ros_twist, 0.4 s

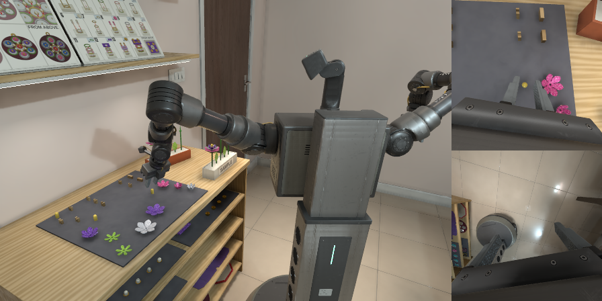R 361 -520 184, 0 0 -100, 0 -100 0, 110. L 144 672 57, 32 34 -88, 73 -68 0, 30. Base. Camera -932 370 654, 92 -1 -38, -1 -100 1

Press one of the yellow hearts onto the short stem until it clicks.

right_twist: {linear: {x: 0.000, y: 0.000, z: 0.000}, angular: {x: 0.00, y: 0.00, z: 0.00}}
right_gripper: {position: 0.110}
left_twist: {linear: {x: 0.000, y: -0.002, z: -0.039}, angular: {x: 0.00, y: 0.00, z: 0.00}}
left_gripper: {position: 0.030}
cmd_vel: {linear: {x: 0.000, y: 0.000}, angular: {z: 0.000}}
